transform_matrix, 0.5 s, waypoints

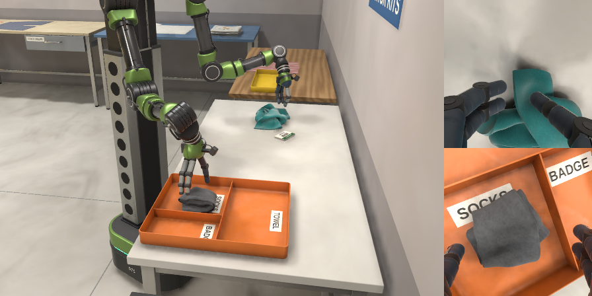R 601 -407 81, 20 -19 -96, 17 -96 22, 126, tips 0 -73 145, 12 72 146, -12 72 146. L 414 478 76, 0 0 -100, 84 -54 0, 27, tips 0 23 146, 12 -22 147, -12 -22 146. Base. Camera 1372 -1285 762, -55 72 -43, 80 61 0
right matrix: 0.966 0.170 0.195 0.601 0.207 -0.960 -0.190 -0.407 0.155 0.224 -0.962 0.081; gripper: 0.126; thumb: 0.000 -0.073 0.145; index: 0.012 0.072 0.146; middle: -0.012 0.072 0.146
left matrix: 0.540 0.842 0.005 0.414 0.842 -0.540 -0.001 0.478 0.002 0.004 -1.000 0.076; gripper: 0.027; thumb: 0.000 0.023 0.146; index: 0.012 -0.022 0.147; middle: -0.012 -0.022 0.146
base: 0.000 0.000 0.000

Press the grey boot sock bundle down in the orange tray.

right matrix: 0.994 0.108 0.008 0.605 0.108 -0.994 -0.009 -0.408 0.007 0.010 -1.000 0.044
left matrix: 0.540 0.842 0.005 0.414 0.842 -0.540 -0.001 0.478 0.002 0.005 -1.000 0.076; middle: -0.012 -0.021 0.146
